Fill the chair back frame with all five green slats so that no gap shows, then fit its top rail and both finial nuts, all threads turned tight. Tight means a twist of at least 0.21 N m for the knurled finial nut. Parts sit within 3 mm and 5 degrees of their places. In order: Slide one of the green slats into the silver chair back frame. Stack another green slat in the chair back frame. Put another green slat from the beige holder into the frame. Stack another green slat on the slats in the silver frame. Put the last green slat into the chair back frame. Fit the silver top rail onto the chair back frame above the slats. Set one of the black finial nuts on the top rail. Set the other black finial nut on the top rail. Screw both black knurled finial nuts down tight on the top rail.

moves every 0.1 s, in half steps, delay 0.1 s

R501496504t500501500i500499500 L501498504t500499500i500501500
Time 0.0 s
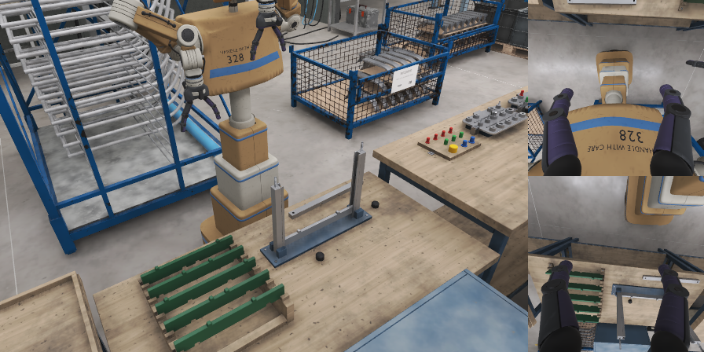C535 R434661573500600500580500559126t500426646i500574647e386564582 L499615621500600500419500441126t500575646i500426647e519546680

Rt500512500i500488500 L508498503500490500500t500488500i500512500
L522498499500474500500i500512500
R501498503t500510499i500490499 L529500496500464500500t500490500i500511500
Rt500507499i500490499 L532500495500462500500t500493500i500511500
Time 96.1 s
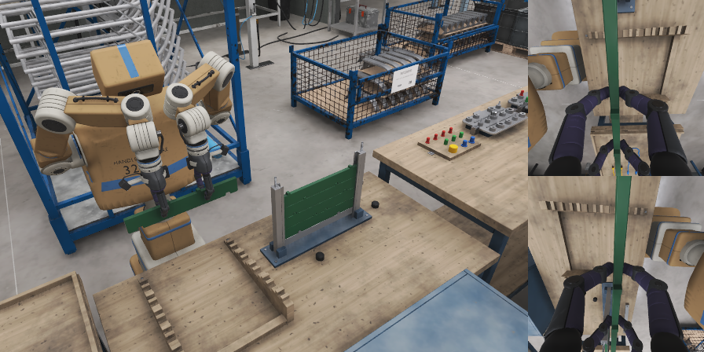C535 R420665458500600500447500585006t500490645i500513646e365597479 L448665475500600500553500415006t500510646i500488646e454597534

R500474500
L502500501
hold
L498498503
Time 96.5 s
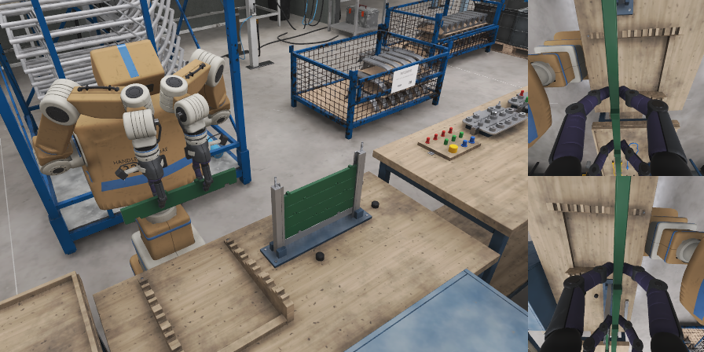C535 R421662457500600500447500585006t500490645i500513646e367597482 L449662475500600500553500415006t500510646i500488646e451597534

hold
R495498504
R494500506
hold
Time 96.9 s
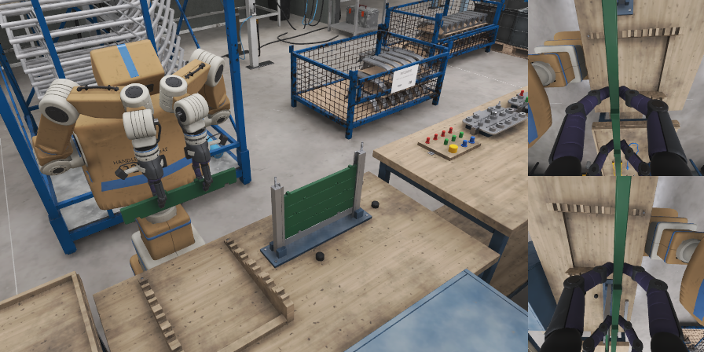C535 R420662458500600500447500585006t500490645i500513646e366596482 L448662475500600500553500415006t500510646i500488646e451597534

hold
hold
B500501500
B500507500
B501515500
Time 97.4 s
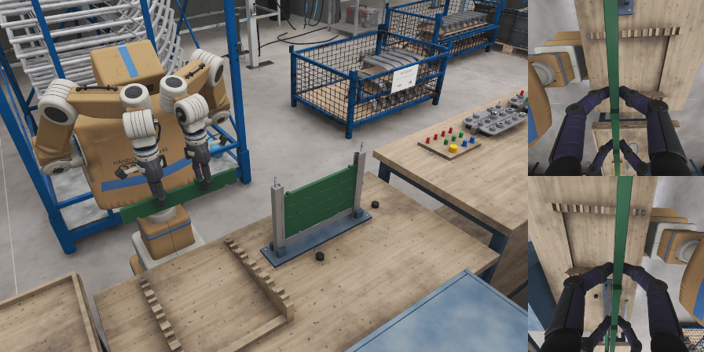C535 R420662458500600500448500585006t500490645i500513646e367596482 L449662475500600500553500415006t500510646i500488646e452597535

B501524500
B501533500
B502541500
Li500526486 B502548500
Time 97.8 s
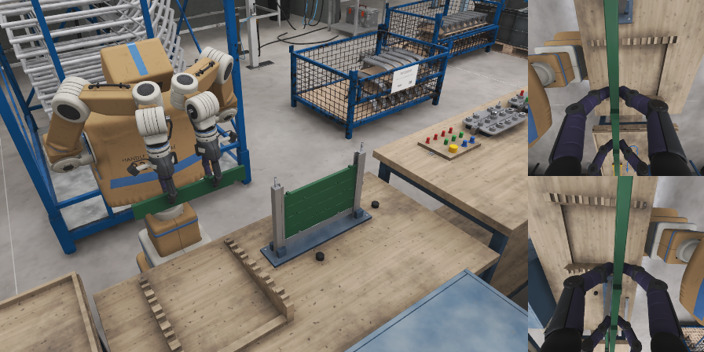C535 R431662464500600500448500585006t500490645i500513646e379596489 L459662481500600500553500415006t500510646i500488646e464597542

B502553500
B503559500
B503564500
B503566500
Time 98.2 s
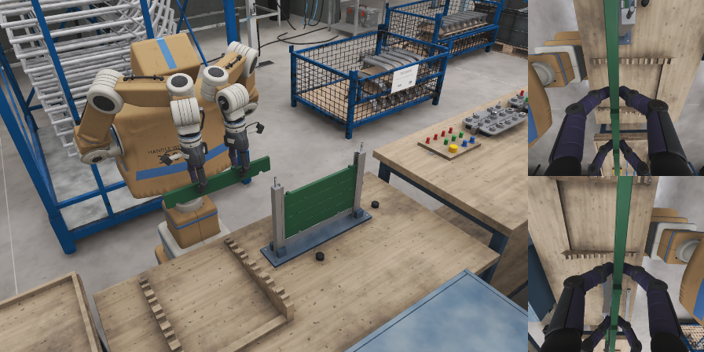C535 R452662476500600500448500585006t500490645i500513646e401596501 L480662493500600500553500415006t500510646i500488646e486597554

B503569500
B503571500
B503571500
B503570500
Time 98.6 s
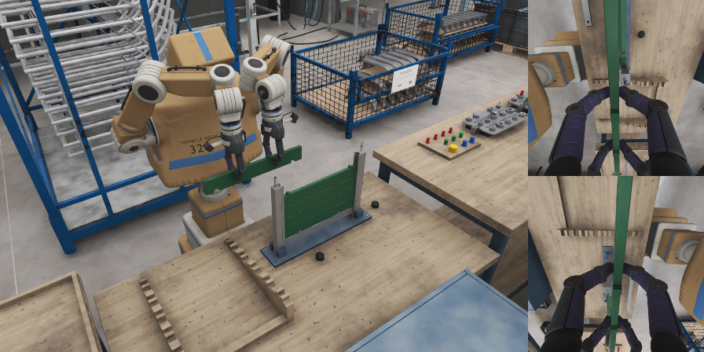C535 R478662490500600500448500585006t500490645i500513646e427596516 L506662507500600500553500415006t500510646i500488646e512597569

B503566500
B503564500
B502558500
B502553500
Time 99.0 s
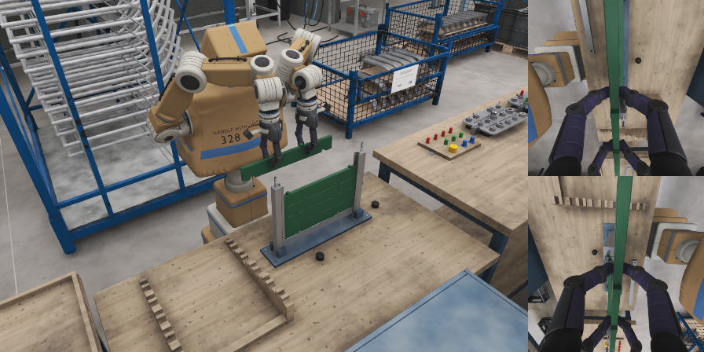C535 R503662504500600500448500585006t500490645i500513646e451596529 L531662521500600500553500415006t500510646i500488646e536597582

B502547500
B502540500
B501531500
B501522500
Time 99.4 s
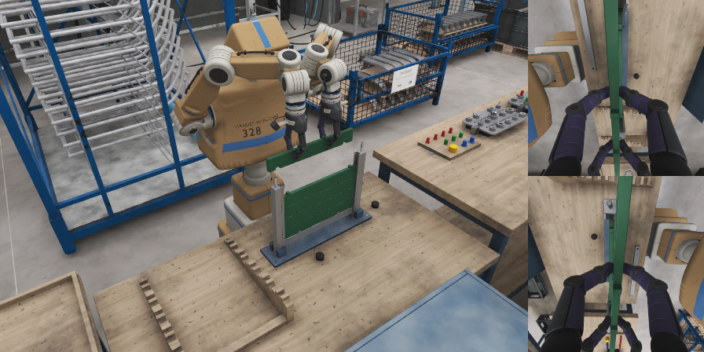C535 R520662514500600500448500585006t500490645i500513646e466596538 L548662531500600500553500415006t500510646i500488646e551597590

B501514500
hold
hold
hold
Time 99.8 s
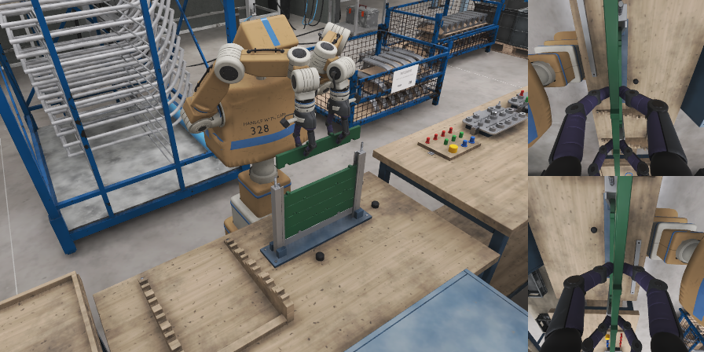C535 R524662516500600500448500585006t500490645i500513646e469596539 L552662533500600500553500415006t500510646i500488646e554597592

hold
hold
R503514490499498502500 L502516492499498502500
R505530480498498503500 L504536481498498503500
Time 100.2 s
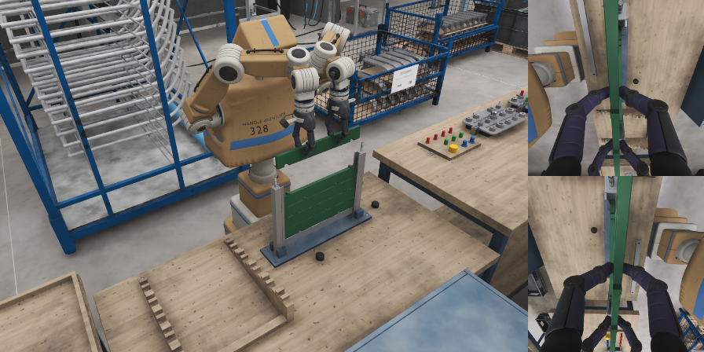C535 R524662515500600500448500585006t500490645i500513646e470597539 L552662533500600500553500415006t500510646i500488646e555598591

R503542483497498505500 L504550486498498503500
R500546496 L499550497498500503500
R498538503t500515493i500475487 L498540503
R497526505 L499526506497500501500
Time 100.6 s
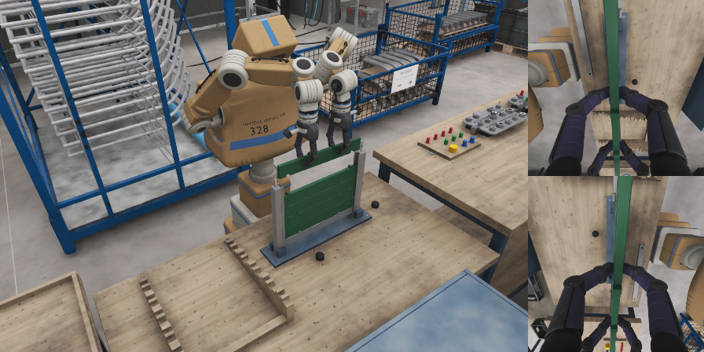C535 R525672512497600499447500585006t500490645i500513646e471601534 L553673530497600499554501416006t500510646i500488646e563602588

R500514507 L503514507
R505506508 L507506509
R504510505501500498500 L505506508501500498500t500484493
R499518502502500497500 L501510503503500495500
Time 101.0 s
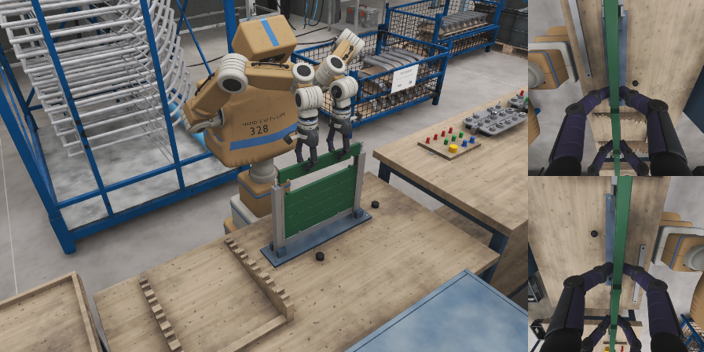C535 R525676513497600498447500585006t500490645i500513646e472602532 L553677530497600498554500416006t500510646i500488646e566603588

R496520502503500495500 L499516502
R496516502 L499516502
R498510503 L498508503501500498500
hold
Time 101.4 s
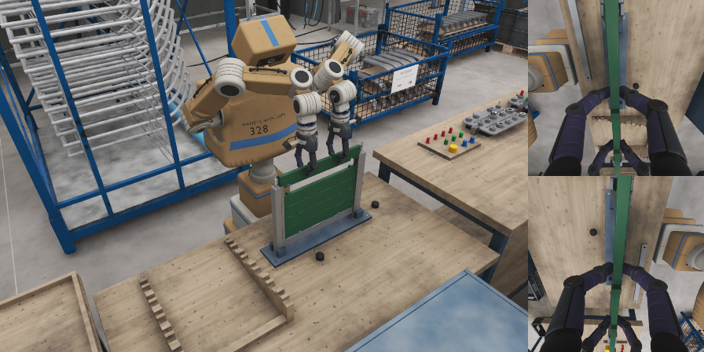C535 R525680513500600500447500585006t500490645i500513646e470604528 L553680530499600500554500416006t500510646i500488646e565604587

L498498503
hold
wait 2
R499498502 L499498502
R502498501
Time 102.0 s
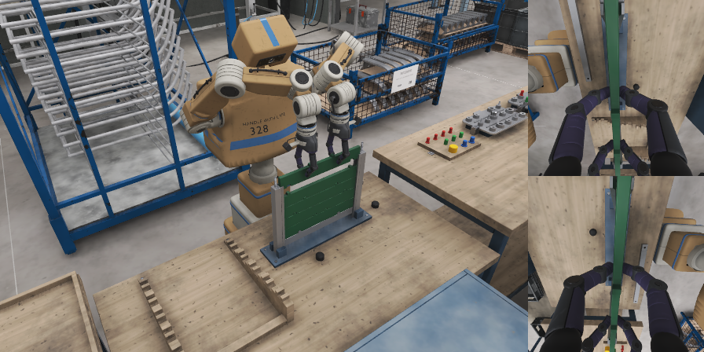C535 R525681513500600500447500585006t500490645i500513646e470604528 L553680530500600500554500416006t500510646i500488646e565604586

hold
L501496503
hold
hold
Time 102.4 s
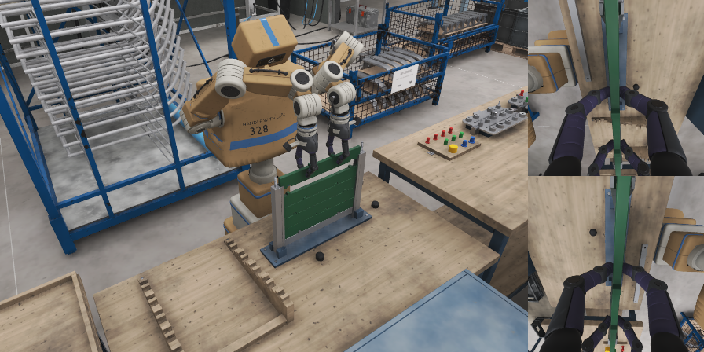C535 R525681513500600500447500585006t500490645i500513646e470604528 L553680530500600500553500415006t500510646i500488646e565604586

R501508503498500499500 L499508502
R501520503 L499520502498500499500
R501524503 L499524502
R501520503 L498520503
